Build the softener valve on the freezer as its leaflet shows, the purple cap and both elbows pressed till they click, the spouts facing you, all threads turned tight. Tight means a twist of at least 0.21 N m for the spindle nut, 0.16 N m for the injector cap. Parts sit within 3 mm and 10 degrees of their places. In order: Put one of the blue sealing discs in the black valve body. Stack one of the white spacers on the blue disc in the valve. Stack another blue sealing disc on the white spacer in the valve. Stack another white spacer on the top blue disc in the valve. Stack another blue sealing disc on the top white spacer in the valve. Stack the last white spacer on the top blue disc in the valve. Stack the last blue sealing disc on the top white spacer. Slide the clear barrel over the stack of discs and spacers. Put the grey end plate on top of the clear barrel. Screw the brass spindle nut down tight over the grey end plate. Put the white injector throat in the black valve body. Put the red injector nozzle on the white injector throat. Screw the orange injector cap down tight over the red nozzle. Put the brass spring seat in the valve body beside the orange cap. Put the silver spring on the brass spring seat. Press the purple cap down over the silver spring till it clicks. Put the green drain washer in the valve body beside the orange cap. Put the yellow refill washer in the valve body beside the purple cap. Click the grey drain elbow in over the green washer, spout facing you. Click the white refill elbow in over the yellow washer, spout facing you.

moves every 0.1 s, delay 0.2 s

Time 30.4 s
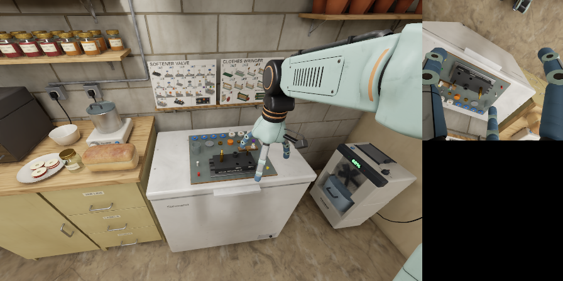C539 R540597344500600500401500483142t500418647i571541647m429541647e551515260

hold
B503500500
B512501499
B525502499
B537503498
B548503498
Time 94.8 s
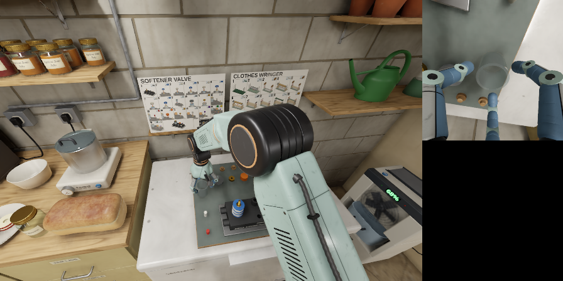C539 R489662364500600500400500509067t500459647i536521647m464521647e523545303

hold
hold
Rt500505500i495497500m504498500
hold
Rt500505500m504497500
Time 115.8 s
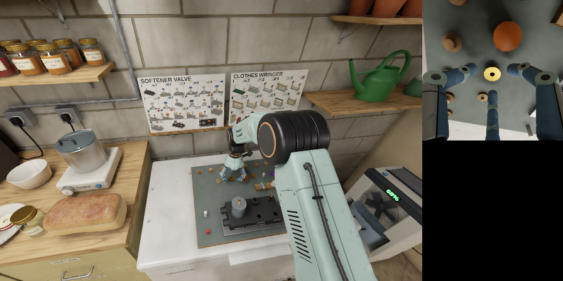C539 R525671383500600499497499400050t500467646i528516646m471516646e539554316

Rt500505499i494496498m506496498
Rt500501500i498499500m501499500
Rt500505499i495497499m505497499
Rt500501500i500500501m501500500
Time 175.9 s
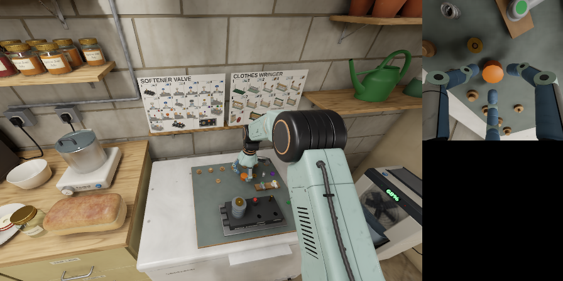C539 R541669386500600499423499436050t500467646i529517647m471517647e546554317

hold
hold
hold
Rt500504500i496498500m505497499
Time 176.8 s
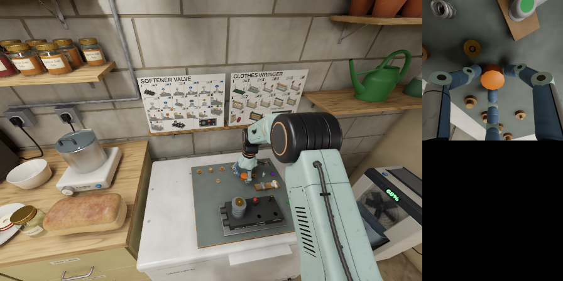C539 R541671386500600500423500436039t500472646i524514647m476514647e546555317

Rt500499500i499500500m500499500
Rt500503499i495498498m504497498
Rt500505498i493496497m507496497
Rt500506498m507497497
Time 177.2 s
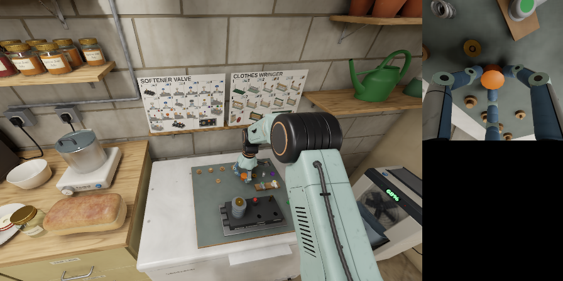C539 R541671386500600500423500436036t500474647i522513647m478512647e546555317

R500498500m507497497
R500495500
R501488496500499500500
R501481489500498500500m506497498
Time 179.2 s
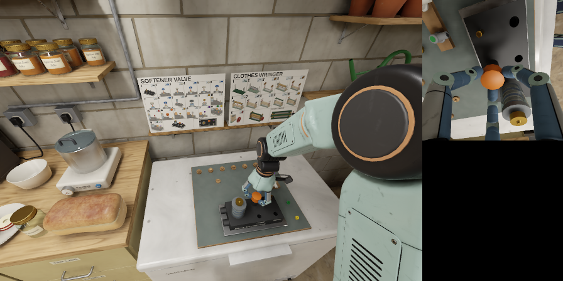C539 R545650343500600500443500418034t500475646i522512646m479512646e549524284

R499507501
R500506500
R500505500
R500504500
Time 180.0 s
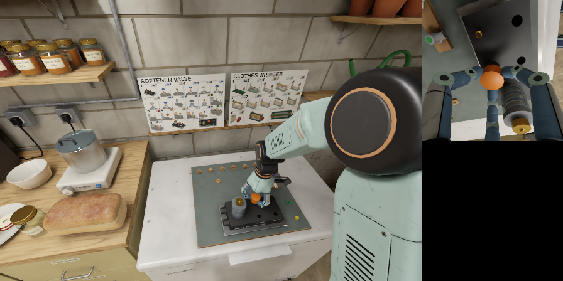C539 R544653344500600500443500418034t500474646i521512646m478512646e549525286

hold
hold
R500499501i494495498
hold
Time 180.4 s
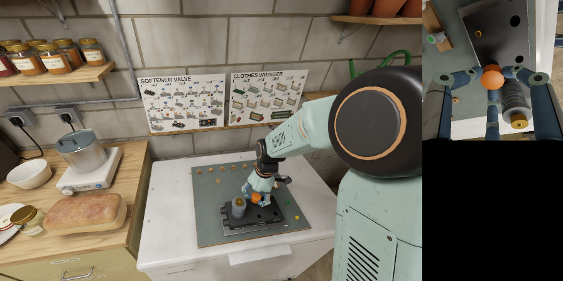C539 R545651343500600500443500418034t500475646i522512646m478512646e549524285

hold
R500501500
R500502500
R501503500
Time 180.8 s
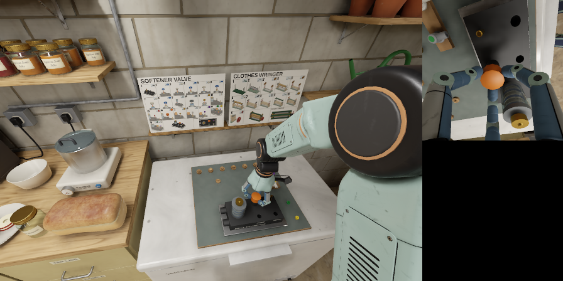C539 R544651344500600500443500418034t500475646i522511646m479513646e549524285

R501504500
R500505500
R499505500
hold
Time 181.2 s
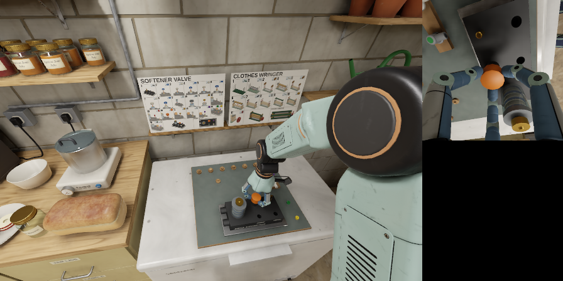C539 R545653344500600500443500418034t500474646i522511646m479512646e549525286

Rt500506498i493498498m505496499
hold
hold
R500498500
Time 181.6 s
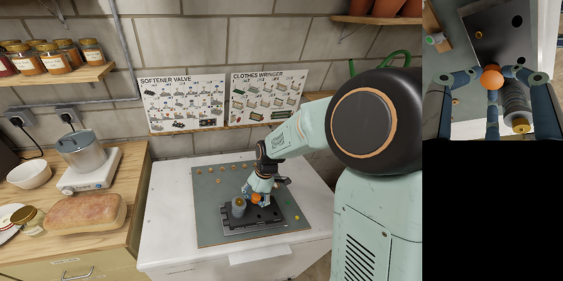C539 R545653344500600500443500418034t500474646i522511646m479512646e549525286

R500494500
R500494500
R500497500500500499500
hold
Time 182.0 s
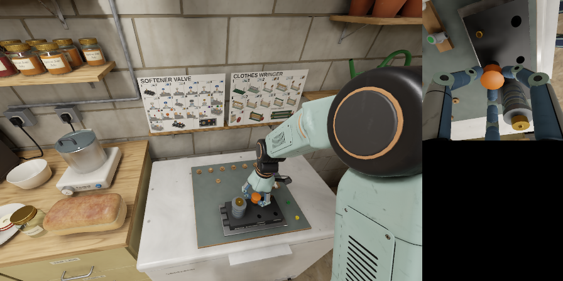C539 R545651344500600500443500418034t500475646i521512646m478512647e549524285

hold
R499501500i495495498m507496497
hold
R499503500
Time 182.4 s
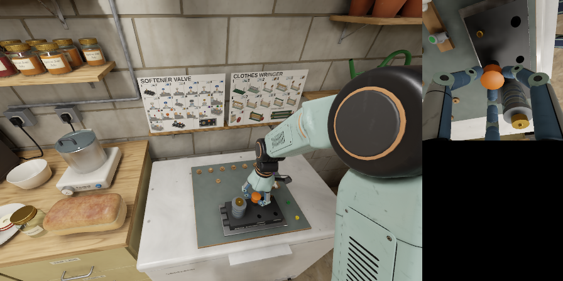C539 R545651344501600500443500418034t500475646i521512646m478512647e549524285

R500505500
R500505500
R500504500
R500503499i493497497
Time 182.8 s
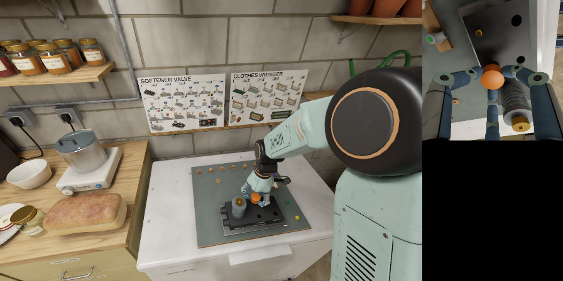C539 R544653344501600500443500418034t500475646i522511646m479512646e549525286

hold
hold
R500497500i495498499
R500493499
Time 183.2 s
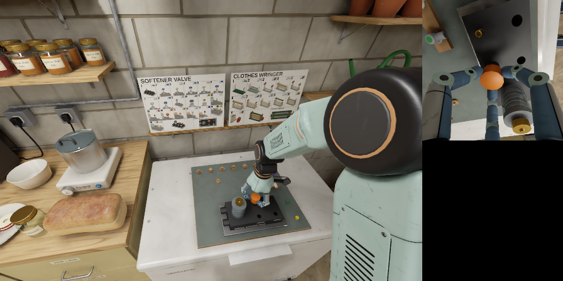C539 R544653344501600500443500418034t500474646i521511645m478512646e549525286

R500494500
hold
Ri494496497
hold
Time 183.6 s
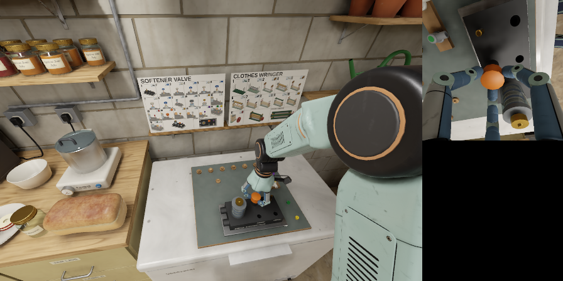C539 R544651344501600500443500418034t500475646i522512646m479512646e549524285

hold
R501501499
R501502499
R501503499
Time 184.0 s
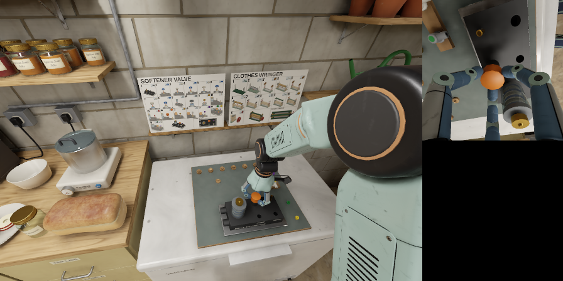C539 R544651343501600500443500418034t500475646i522512646m479512646e549524285

R500504500
R500505500
R500505500
hold
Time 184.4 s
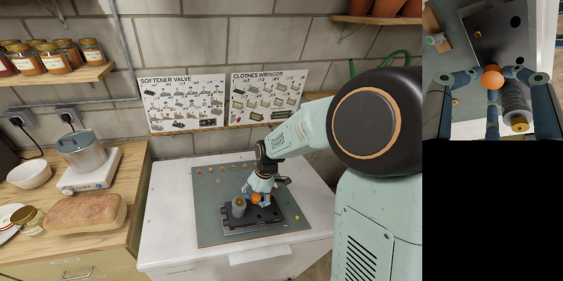C539 R545653343501600500443500418034t500475646i522512646m479512646e549525286

hold
hold
R500500500500522500500t500507498i493496498m508495497
R500500500500545500500t500510497i489494496m511493495
R500500500500553500500i488494496m511492495
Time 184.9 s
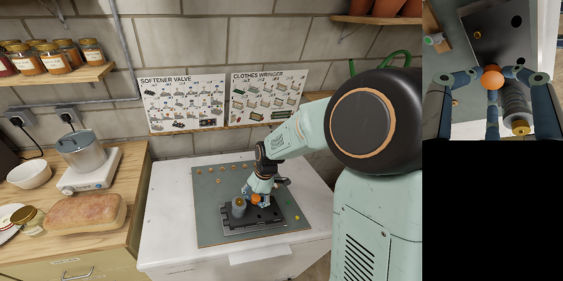C539 R545654343500600500440500420034t500475646i522512646m479512646e549525286

R500501500500553500500t500510496
R500501500500554500500t500509496
R500500500500554501500
R500500500500554501500
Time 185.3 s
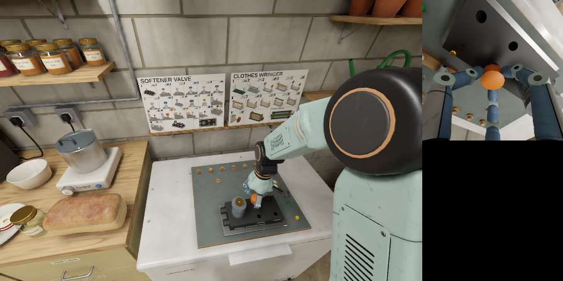C539 R545654343501600500401501486033t500476646i522511646m479513646e549525286

R500500500500555500500
R500500500500553500500
R500500500500554500500
R500500500500554500500
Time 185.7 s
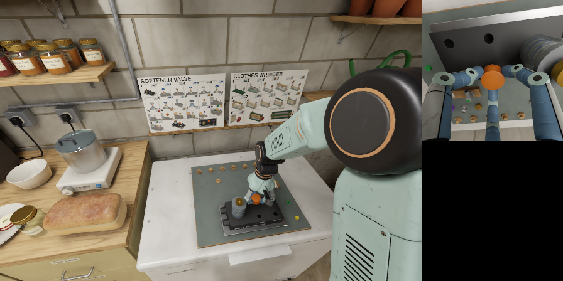C539 R545654343500600500422500562033t500476646i522511646m479513646e549525286

R500501500500555500500
R500500500500555500500i488495495m511491494
R500500500500554500500
R500500500500554500500
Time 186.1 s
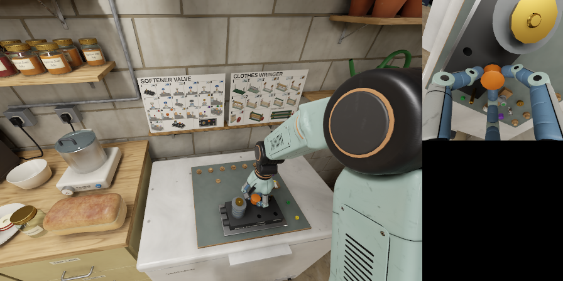C539 R545654343500600500490500599033t500476646i522511646m479513646e549525286

R500500500500554500500
R500500500500555500500
R500500499500553500500
R500500499500553500500
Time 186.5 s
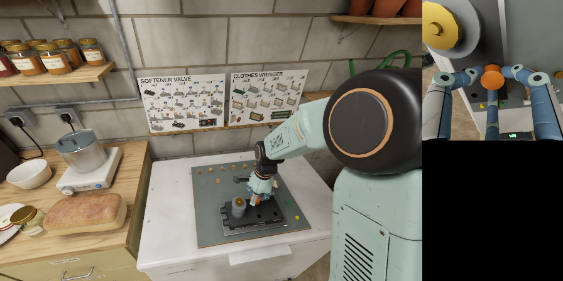C539 R545654343500600499565500576033t500476646i522511646m479512646e549525286

R500500500500555500500
R500500500500553500500
R500500500500555500500
R500500500500554500500
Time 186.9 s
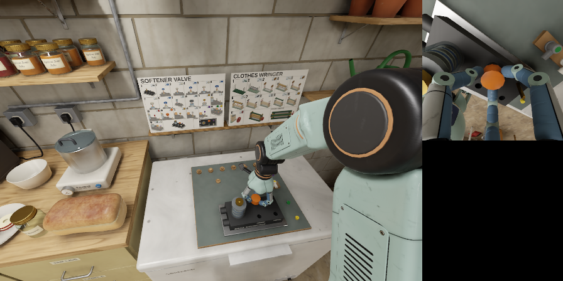C539 R545654343500600499600500506033t500476646i522511646m479512646e549526286

R500500499500554500500
R500500499500554499500i487496495m511492495
R500500500500550499500
R500500500500532500500
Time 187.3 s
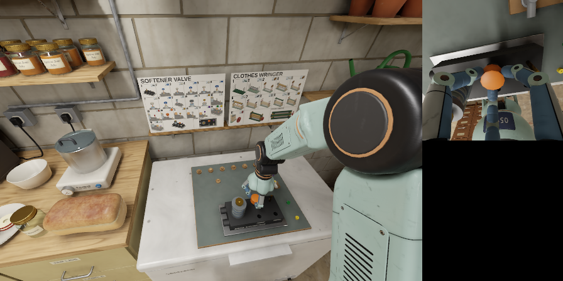C539 R545654343500600499574500432033t500475646i522511646m479512646e549525286

hold
R500500500500502500500
hold
hold
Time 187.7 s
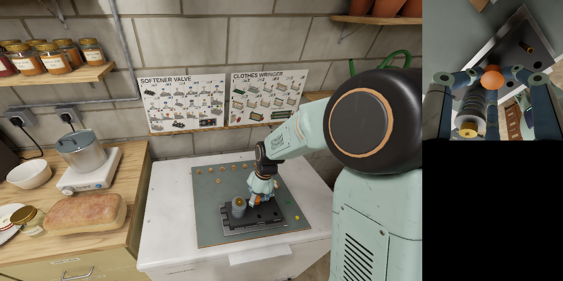C539 R545654343500600499543499410033t500475646i521512646m479512646e549525286

Rt500507498i491496497m508494497
R500499500t500502499i497499499m503498499
R500497500t500499500i501501500m499500500
R500496500500499500500t500497500i503502500m497501500
R500493500500492500500t500497500i503502500m497502500
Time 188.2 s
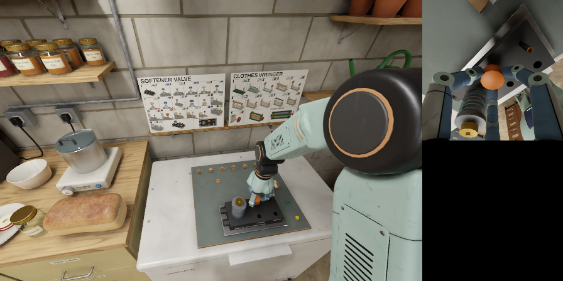C539 R545654343500600499543499410035t500474646i522512647m478513647e549525286

R500491499500483500500
R500494500500469500500i502501500m498502500
R500498500500456500500t500499500
R500500500500451500500t500499500i501501500
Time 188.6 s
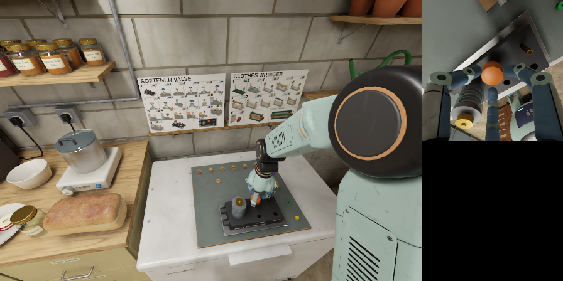C539 R545651343500600500565499424042t500471646i525514647m475515647e549524284

R500500500500450500500t500499500
R500500500500449500500t500499500
R500500500500449500500
R500500500500448500500
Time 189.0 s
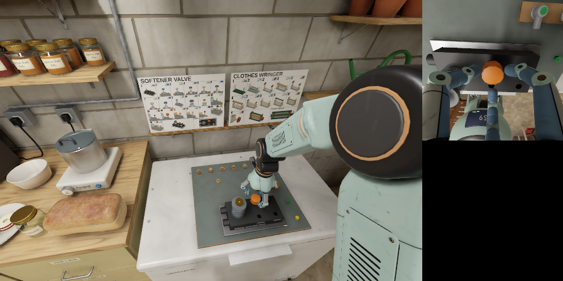C539 R545651343500600500599500488044t500470646i526515647m474515647e549524284

R500500500500448500500
R500500500500449500500
R500500500500450500500
R500500500500449500500
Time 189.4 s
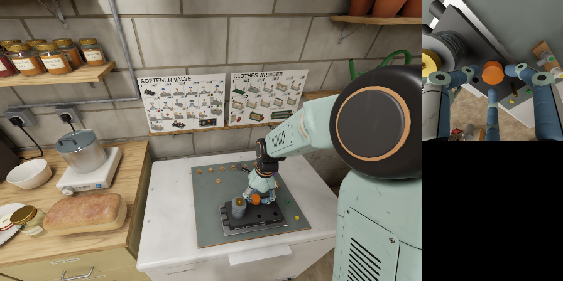C539 R545651343500600500580500560044t500470646i526515647m474515647e549524284

R500500500500449500500
R500500501500448500500
R500499501500448500500
R500499500499449500500
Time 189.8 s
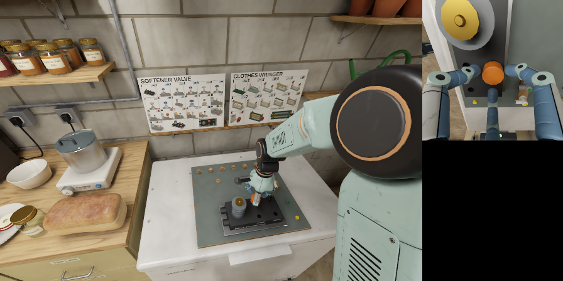C539 R545651343500600500515500599044t500470646i526515647m474515647e549524284

R500500500500449499500
R500500500500449500500
R500500500500448500500
R500500500500449500500
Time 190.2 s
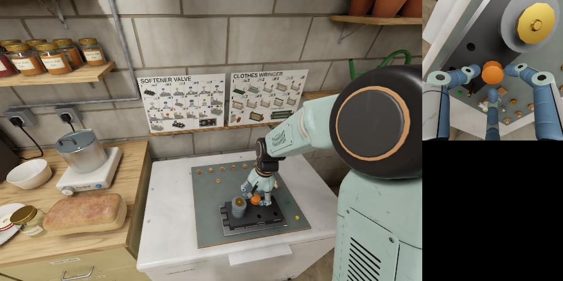C539 R545650343500600500443500582044t500470646i526515647m474515647e549524284

R500500500500449500500
R500500500500449500500
R500500500500450500500
R500500500500450500500
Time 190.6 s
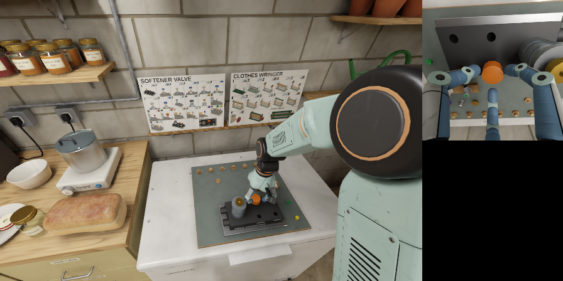C539 R545650343500600500402500520044t500470646i526515647m474515647e549524284

R500500500500449499500
R500500500500448499500
R500501500500452500500
R500506500500463500500
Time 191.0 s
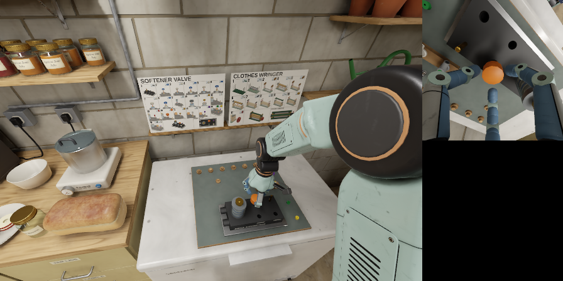C539 R545650343501600499416500446044t500470646i526515647m474515647e549524284

R500511499500476500500
R500508500500489500500
hold
hold
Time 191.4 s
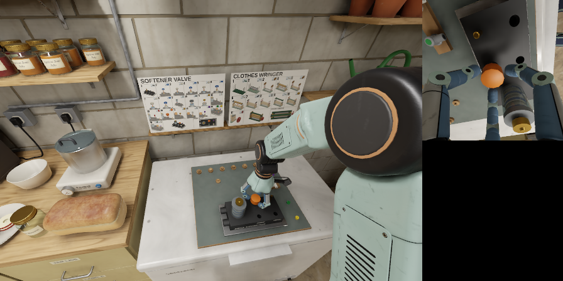C539 R545653343500600499443500418044t500470646i526515647m474515647e549525286

R500500500500500500500
hold
Rt500504500i495497500m504497500
hold
R500500499t500504500m504497500
Rt500504501m504498500
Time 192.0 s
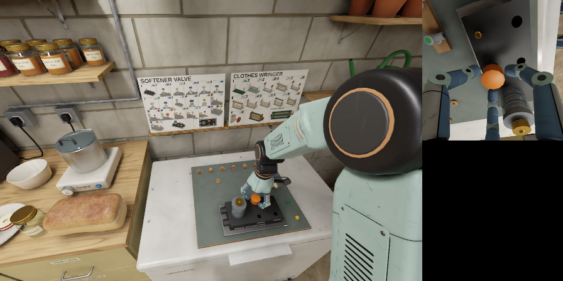C539 R545653343500600499443500418040t500472646i524514647m476514647e549525286

Rt500501501i500500499m501500500
Rt500503499i494497498m505498498
Rt500506497i489494496m510495496
Rt500509496i486492495m513493494
R500500500500504500500t500509496i488493495
R500500500500522500500t500506498i492495497m509496497
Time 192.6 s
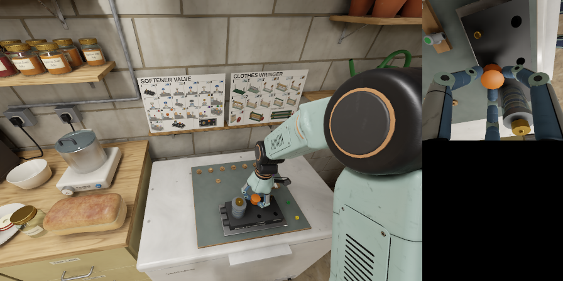C539 R545654343500600499443500418033t500475646i521512646m478512647e549525286

R500500500500542500500i492496497
R500499500500553500500m508495497
R501500500500555500500t500506497i491496496
R501500500500554500500t500507497i489496496m510493496
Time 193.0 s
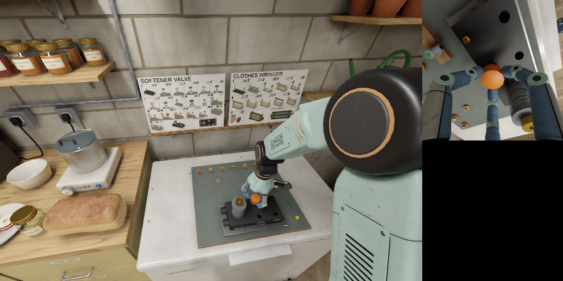C539 R545654343500600499414500448033t500475646i521511647m479513647e549525286

R500500500500553500500t500508497i488495495m511492495
R500500500500553500500t500508497i488494495m512492494
R500500500500554500500
R500499500500554500500
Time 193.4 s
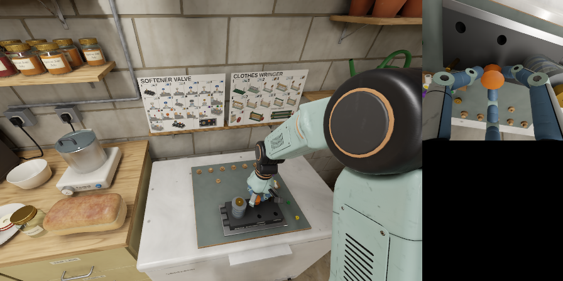C539 R545654343500600499404500526033t500475646i521512646m479512646e549525286

R501499500500554500500m511492495
R501500500500553500500
R500500499500553500500
R500499499500555500500
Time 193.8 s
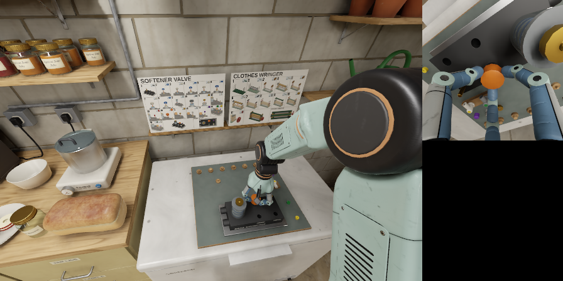C539 R545654343500600499452501588033t500475646i521512646m479512646e549525286

R500499500500554500500
R500500500500553500500
R500500500500553500500
R500499499500554500500
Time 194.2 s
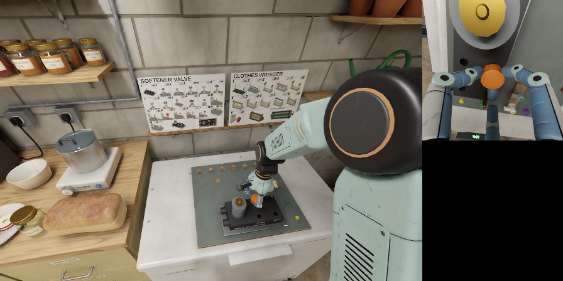C539 R545654343500600500530501595033t500475646i521512646m479512646e549525286

R500499499500554500500
R500500500500554500500
R500500500500554500500
R500499500500554500500
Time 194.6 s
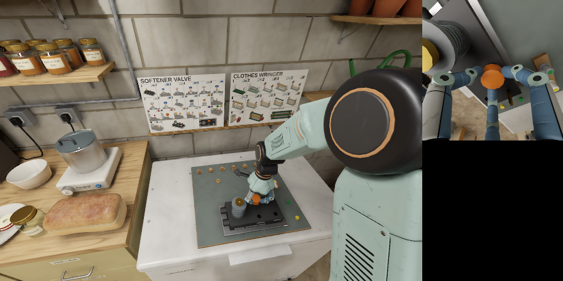C539 R545654343500600500589500545033t500475646i521512646m479512646e549525286

R500499500500555500500
R500500500500554500500i487495495
R500500500500554500500
R500499500500553500500
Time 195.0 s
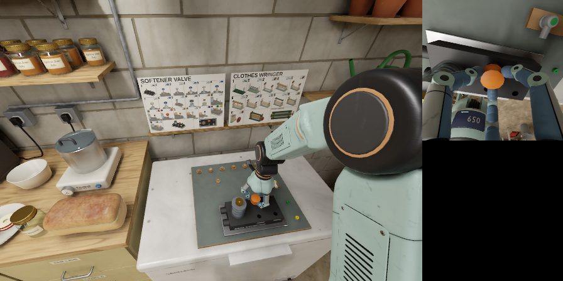C539 R545654343500600500594500466033t500475646i521512646m479512646e549525286

R500499500500550500500
R500500500500532500500
R500500500500512500500
R500499500
